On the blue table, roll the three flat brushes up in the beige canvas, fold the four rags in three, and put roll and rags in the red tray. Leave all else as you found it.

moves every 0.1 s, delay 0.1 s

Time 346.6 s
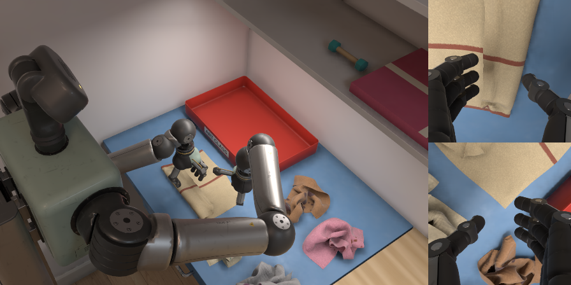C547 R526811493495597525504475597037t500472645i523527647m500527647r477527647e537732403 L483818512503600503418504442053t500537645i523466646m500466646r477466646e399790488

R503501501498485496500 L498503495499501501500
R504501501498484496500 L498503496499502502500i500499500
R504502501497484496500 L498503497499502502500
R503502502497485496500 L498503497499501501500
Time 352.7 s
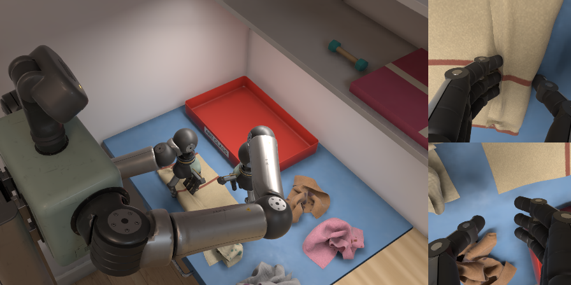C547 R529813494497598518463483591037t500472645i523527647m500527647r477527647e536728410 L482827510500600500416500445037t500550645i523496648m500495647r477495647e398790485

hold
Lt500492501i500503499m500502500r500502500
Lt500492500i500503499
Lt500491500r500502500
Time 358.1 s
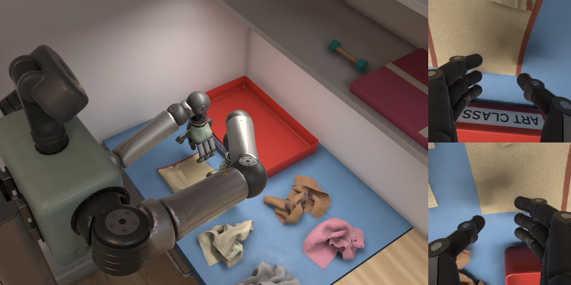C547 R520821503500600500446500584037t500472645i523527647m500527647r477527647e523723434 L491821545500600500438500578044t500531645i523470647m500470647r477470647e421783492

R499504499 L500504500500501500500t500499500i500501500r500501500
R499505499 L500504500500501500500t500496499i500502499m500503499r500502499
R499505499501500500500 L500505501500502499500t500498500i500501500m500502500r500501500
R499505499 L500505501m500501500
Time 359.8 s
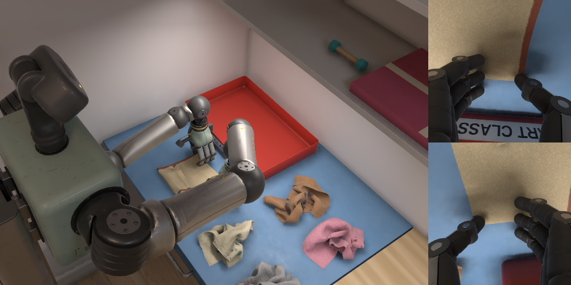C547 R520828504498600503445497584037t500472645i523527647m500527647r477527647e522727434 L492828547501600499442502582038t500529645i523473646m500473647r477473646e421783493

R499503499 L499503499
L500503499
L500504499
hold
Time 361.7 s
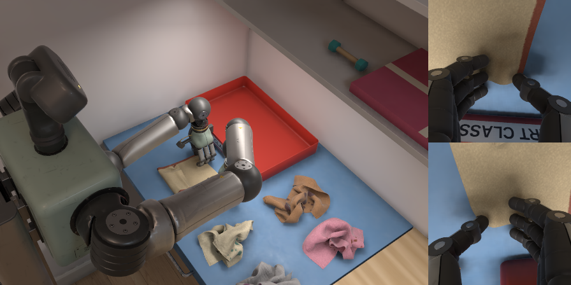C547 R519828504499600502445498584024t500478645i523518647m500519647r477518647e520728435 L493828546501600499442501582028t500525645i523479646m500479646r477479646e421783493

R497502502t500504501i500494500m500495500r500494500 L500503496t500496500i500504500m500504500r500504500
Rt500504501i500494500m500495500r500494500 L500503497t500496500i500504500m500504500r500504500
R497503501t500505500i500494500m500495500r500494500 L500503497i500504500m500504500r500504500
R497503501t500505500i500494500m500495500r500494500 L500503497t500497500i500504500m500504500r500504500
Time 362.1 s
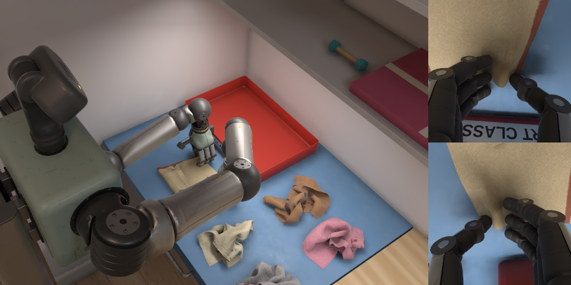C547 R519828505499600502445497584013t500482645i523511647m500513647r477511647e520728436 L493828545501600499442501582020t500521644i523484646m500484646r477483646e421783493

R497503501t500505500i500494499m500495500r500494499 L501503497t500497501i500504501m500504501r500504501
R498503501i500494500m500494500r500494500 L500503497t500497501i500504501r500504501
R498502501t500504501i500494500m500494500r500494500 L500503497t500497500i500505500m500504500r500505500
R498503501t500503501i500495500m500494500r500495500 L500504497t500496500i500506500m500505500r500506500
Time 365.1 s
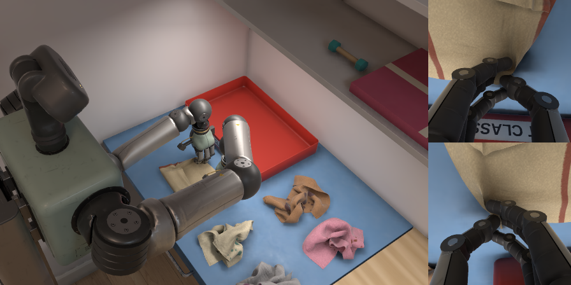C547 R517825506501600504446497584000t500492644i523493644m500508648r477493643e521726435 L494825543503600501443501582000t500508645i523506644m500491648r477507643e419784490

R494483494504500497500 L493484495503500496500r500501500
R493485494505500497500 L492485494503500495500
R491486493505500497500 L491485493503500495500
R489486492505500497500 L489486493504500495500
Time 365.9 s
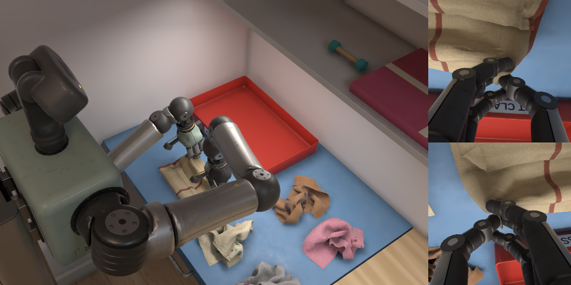C547 R509813501510598518445490583000t500492644i523493643m500508648r477493643e531723423 L486814538517598511443501582000t500507644i523507644m500491649r477507643e409789479

R487492490505500498500 L487492491503501495500
R485493490505500497500 L486493490503500495500
R485493490505500497500 L485493490503500496500
R485494490505500497500e503498495 L485494490503500496500
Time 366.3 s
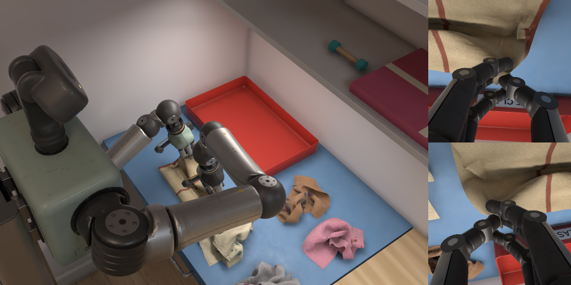C547 R504810497513596525445486582000t500492644i523493643m500508648r477493643e533723419 L481811534524596516443501582000t500507644i523507643m500491649r477507643e401791472

R485495490505500497500 L485496490503500495500
R486497490505500498500 L485498490503500495500
R485499489504500498500 L485499490503500496500
R485501490504500497500 L486500490503500496500
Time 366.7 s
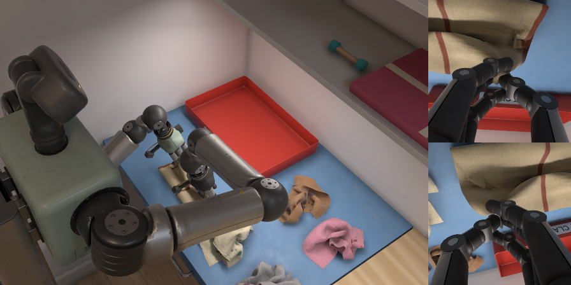C547 R498809493517593533444482581000t500492644i523493643m500508648r477493643e534723417 L474809530531593520443501582000t500507644i523507643m500490649r477507643e392791465

R485502490505500497500 L485502490503500495500
R485504490505500497500 L485504490503500495500
R485505490504500498500 L485505490503500496500
R485506490504500498500 L485506490503501496500
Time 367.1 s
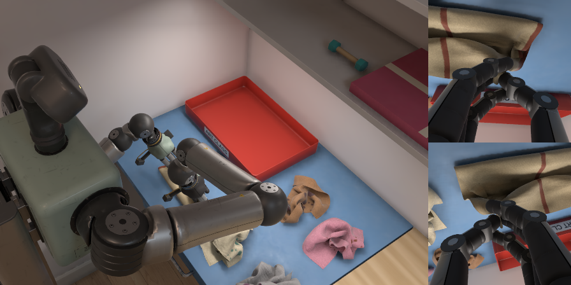C547 R492810489521590539443479580000t500492644i523493643m500508648r477493643e533727417 L468810525537590524443501582000t500507644i523507643m500490649r477507643e379790460

R486507490505500497500 L485507491502500495500
R486507491505500497500 L486508491502500495500
R487507491504500497500e496509503 L487508492503500496500
R488509491504501498500e495509502 L488509493503500496500
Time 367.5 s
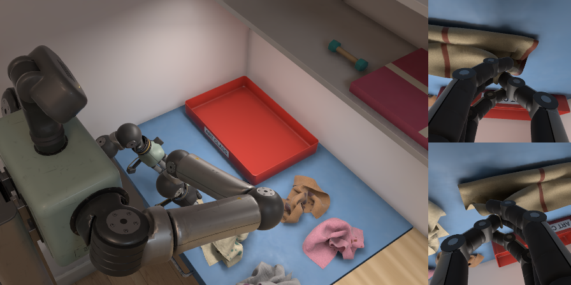C547 R486813485524586545442475578000t500492644i523493643m500508648r477493643e531731418 L463813522542586528443501582000t500507644i523507643m500490649r477507643e363787460

R488511493504501498500e496511501 L489511493503500496500
R488512493504500498500 L490512492502500496500
R489513493504500498500 L489513493502501496500
R491513493504500498500 L490513492502500496500
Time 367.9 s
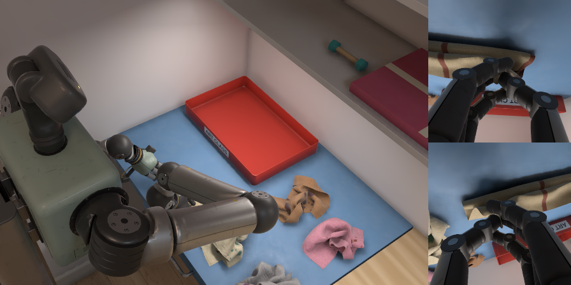C547 R481818482527582550442472577000t500492644i523493643m500508648r477493643e529737418 L458818519547583531443502582000t500507644i523507643m500490649r477507643e342778482

R492513492503500498500 L490513492503500497500e482484522
R493510494503500498500 L493511494
R495507496 L495508497501500499500
R497503497 L497504498501500499500
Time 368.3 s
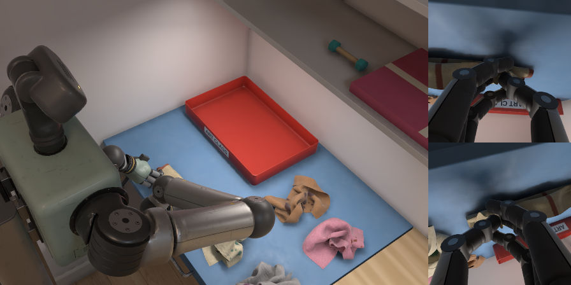C547 R478823480529579554441470575000t500492644i523493643m500508648r477493643e528739418 L455824517550580533444501583000t500507644i523507643m500490649r477508643e336773487

hold
hold
hold
hold
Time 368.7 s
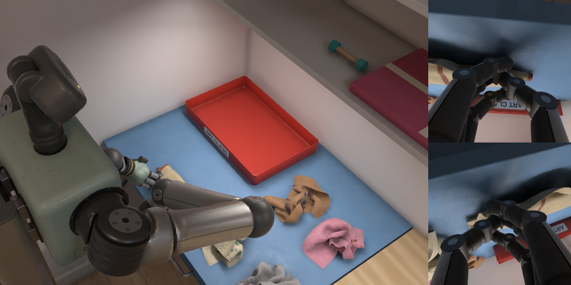C547 R478824480529579554441470575000t500492644i523493643m500508648r477493643e528739418 L455824516551579534444501583000t500507644i523507643m500490649r477508643e336773487

L499499499
R499500498 L498499499
R498501496 L497500498
R498501495 L496500498
R498500495 L496500498
R497500496 L497500498
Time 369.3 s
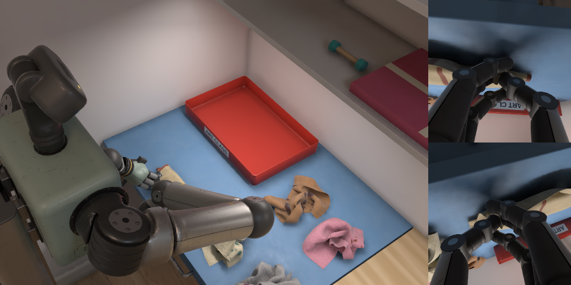C547 R478824479529579554441470575000t500492644i523493643m500508648r477493643e528740417 L453825516551579534444501583000t500507644i523507643m500490649r477508643e334772487

R498500497 L497501499
R499500498
L498500499
L499499498
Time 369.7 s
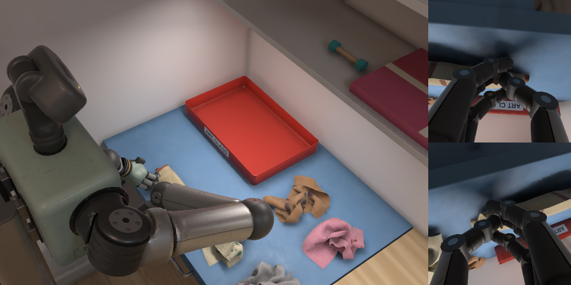C547 R477825478529579554441470575000t500493644i523493643m500508648r477493643e527740417 L452825516551579534444501583000t500507644i523507643m500490649r477508643e334771486

hold
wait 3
R499499498t500508495i500504501m500491496r500505501 Lt500492496i500496501m500511495r500495502
Rt500497499i500516503m500502498r500517503 L499499499t500504499i500484503m500500497r500483503
R500499498t500487501i500524503m500510499r500524504 Lt500514500i500475503m500490497r500476503
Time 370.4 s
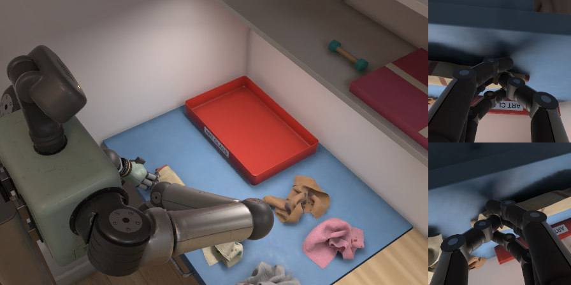C547 R477825477529579554441470575000t500493644i523495644m500509648r477495643e527741417 L452825516551579534444501583000t500507644i523505644m500490649r477505644e333771486

Rt500484501i500518501m500512499r500519502 Lt500516501i500478502m500488498r500482501
Ri500515501m500511500r500515501 Li500485501r500485501
Rt500493501m500505500 Lm500495500
hold
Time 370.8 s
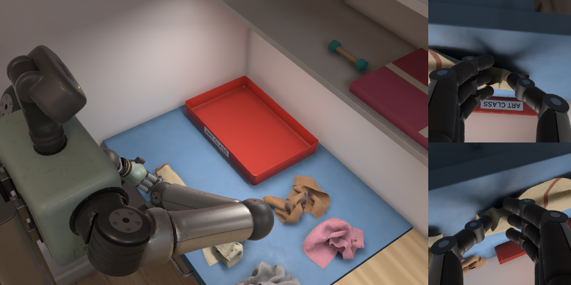C547 R477825477529579554441470575024t500479645i523517646m500520647r477518646e528741417 L452825516551579534444501583024t500521645i523481647m500480646r477483646e333771486

Rt500499500 Lt500501500
R500499498 L499500500
R500499497 L498500500i500499500
R500499497 L497500500
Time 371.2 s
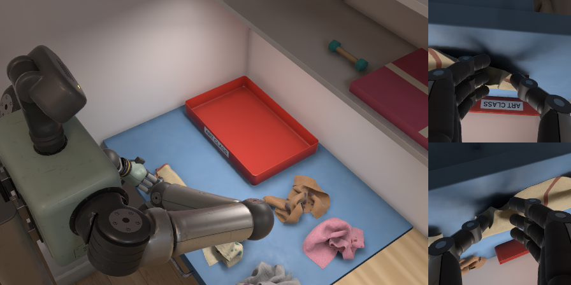C547 R477825477529579554441470575026t500477645i523520647m500521647r477521647e528740417 L452825516551579534444501583026t500523645i523479647m500479646r477479646e333771487

R500499497 L497500500
R500499497
R500500497 L498500501
R500500497 L498500501
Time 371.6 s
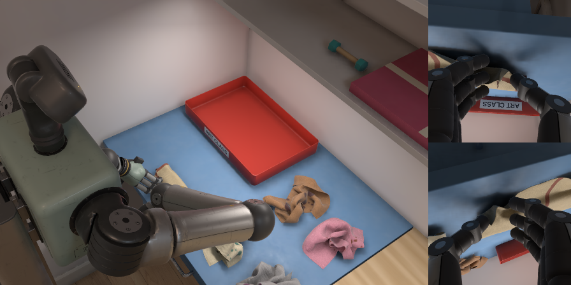C547 R477825476529579554441470575026t500477645i523520647m500521647r477521647e528740416 L451825516551579533444501583026t500523645i523478647m500479646r477479646e332770487

L498500500i500501500
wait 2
Li500502500
hold
Le501502492
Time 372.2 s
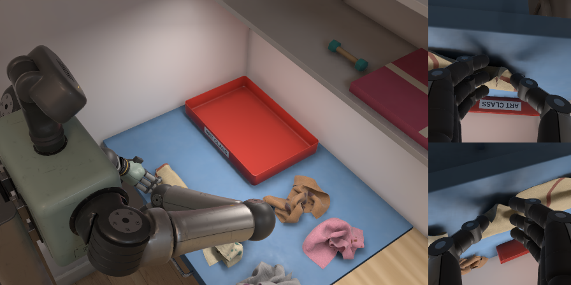C547 R477825476529579554441470575026t500477645i523520647m500521647r477521647e528740416 L451825517551579533444501583026t500523645i523478647m500479646r477479646e332770487

Li500502500e502506478
Le504508468
Le506509464
Le508508463
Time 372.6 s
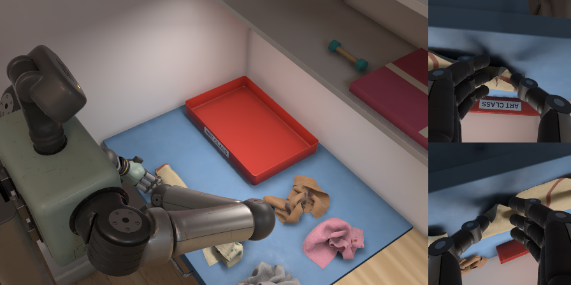C547 R477825476529579554441470575026t500477645i523520647m500521647r477521647e528740416 L450825517551579533444501583026t500523645i523479647m500479646r477479646e333773475

Le510507464
L500500499e512506464
R499498499 L500499499500500500500t500502500i500498500m500498500r500498500e513505467
R499493499499499501500 L499494500499500501500t500505500i500493500m500495500r500494500e511505480
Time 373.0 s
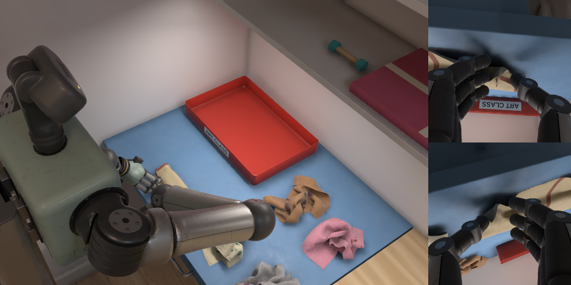C547 R477825476529579554441470575026t500477645i523520647m500521647r477521647e528740416 L451825517551579534444501583026t500523645i523480646m500479646r477479646e338775460

R499487498498499503500e503502492 L499487500498500503500t500508500i500488500m500492500r500491500e508505496
R500481498497499505500 L500480500496500506500t500510500i500488500m500490500r500490500e515510499
R501478498496499506500 L501477500495499507500t500512500i500489500m500489500r500489500e538517477
R503478497496499505500 L501481499494495506500t500512500i500490500m500488500r500489500
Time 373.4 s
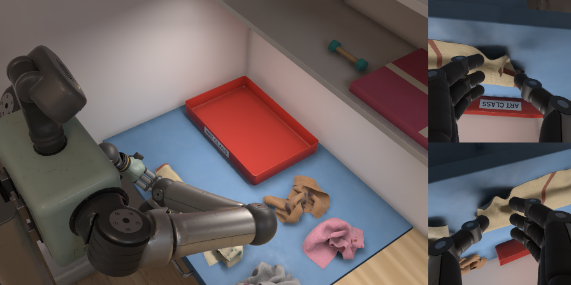C547 R477819475523583551442470575026t500477645i523520647m500521647r477521647e530739413 L450819517546584530444501583043t500531645i523469647m500470646r477470647e347779455

R505480496496499505500e509477502 L501486498493490504500t500509500i500492500
R506483495497500504500e511474500 L503490498493488503500t500506500r500495500
R508483495498500504500e511478490 L504491500493487502500
R510484495497499504500e514484480 L506492500493486501500
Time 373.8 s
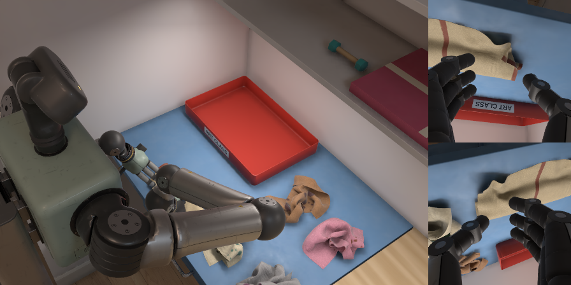C547 R480810473517587547443470577026t500477645i523520647m500521647r477521647e535730411 L451813516537589527432506573063t500541645i523460647m500460646r477461647e358784453

R514485493497499504500e513485476 L509492498493485500500
R517486491498500504500 L511493497493486501500
R520487490498500504500 L513494496492486501500e527510510
R522489489497499505500 L515495496492486501500e528509510
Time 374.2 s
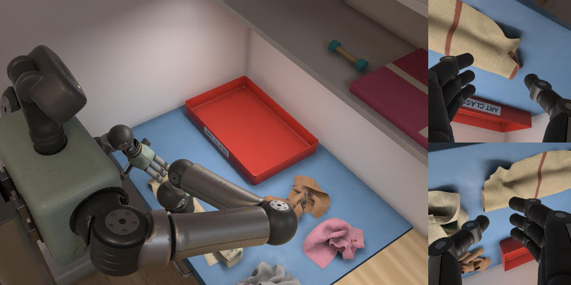C547 R486804470511589543445469578026t500477645i523520647m500521647r477521647e540724399 L455811516531592524418513556064t500542645i523460647m500460646r477460647e365788460

R524491488497499504500 L516495496493486501500e527508513
R526492488498500504500e506495459 L518496497493486501500e527507514
R527494487498500504500e503497458 L519497496493487501500e527505512
R525496488498500503500 L517498496494489500500e523504510
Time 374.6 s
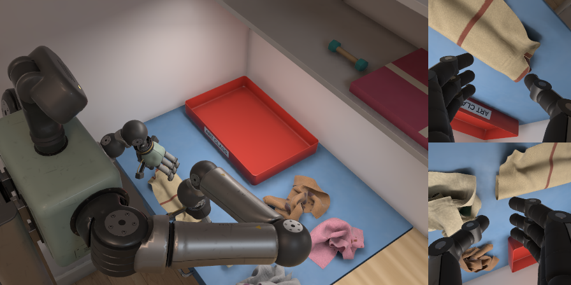C547 R496801466506591540446469578026t500477645i523520647m500521647r477521647e543721387 L462809515526595520409517538064t500542645i523460647m500460646r477460647e374790465

R519498491498500502500 L513499497495491500500e518503507
R510499495499500502500 L506499499497495500500
L501499500
hold
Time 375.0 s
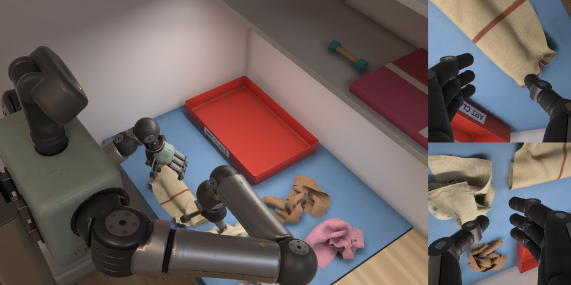C547 R505800462502593538447469579026t500477645i523520647m500521647r477521647e544719375 L468809514523596516405519524064t500542645i523460647m500460646r477460647e381791468

hold
hold
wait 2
R499500501
hold
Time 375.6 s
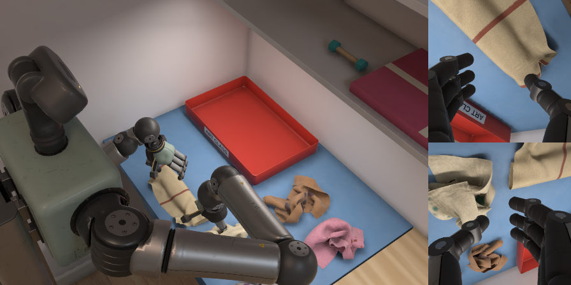C547 R505800463502593538447469579026t500477645i523520647m500521647r477521647e544720375 L468809514523596516405519524064t500542645i523460647m500460646r477460647e381791468

hold
hold
L501500498499497501500
L503500496498493501500
L505501495497489501500
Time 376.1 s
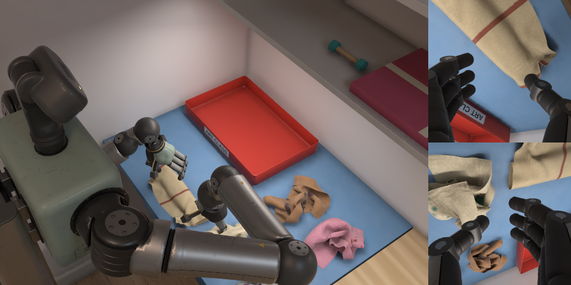C547 R504800463502593538447469579026t500477645i523520647m500521647r477521647e544720376 L468809513522596515404518521064t500542645i523460647m500460646r477460647e382791470

L507502494496486502500
L507503493495485502500
L507505493495485502500
L507506493496485502500
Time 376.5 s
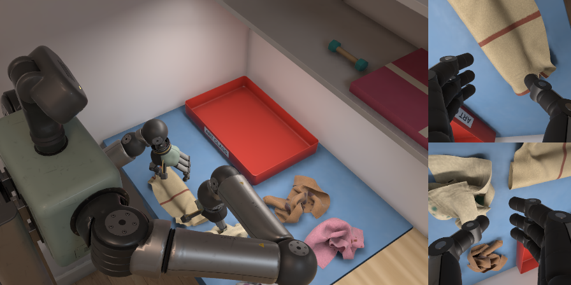C547 R505800463502593538447469579026t500477645i523520647m500521647r477521647e544720376 L472810511516598513401516500064t500542645i523460647m500460646r477460647e386792474

L506507494496485502500
L506508495495485502500
L506509495495485502500
L505509495496485502500
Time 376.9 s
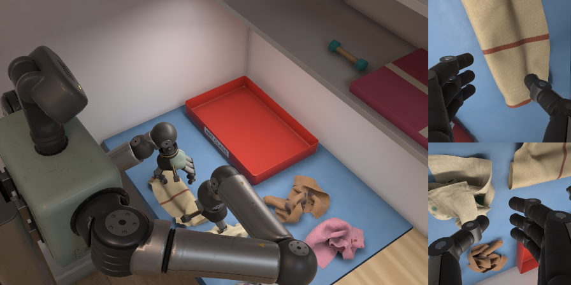C547 R504800463502593538447469579026t500477645i523520647m500521647r477521647e544720376 L475814508510599509404512476064t500542645i523460647m500460646r477460647e390792476

L504510496496485502500
L504511497495486503500
L504513497495487504500
L503512497496489504500
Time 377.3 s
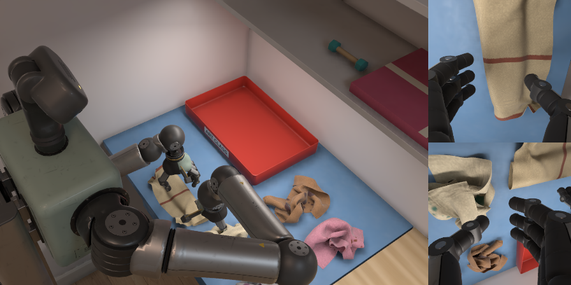C547 R504800463502593538447469579026t500477645i523520647m500521647r477521647e544720376 L477819506504600503411505455064t500542645i523460647m500460646r477460647e394791477

L502509498497493504500
L500505499498496502500
hold
hold
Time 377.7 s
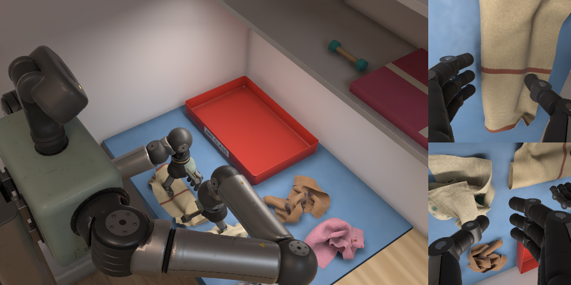C547 R505800463502593538447469579026t500477645i523520647m500521647r477521647e544720376 L478823506500600500416500446064t500542645i523460647m500460646r477460647e396791477

hold
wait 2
L499500500
L499500501
hold
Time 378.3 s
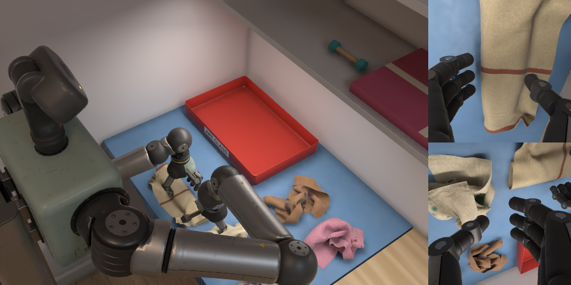C547 R505800463502593538447469579026t500477645i523520647m500521647r477521647e544720376 L478823506500600500416500446064t500542645i523460647m500460646r477460647e396791477

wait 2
L499500500
L499502499
L499504499
L499505500
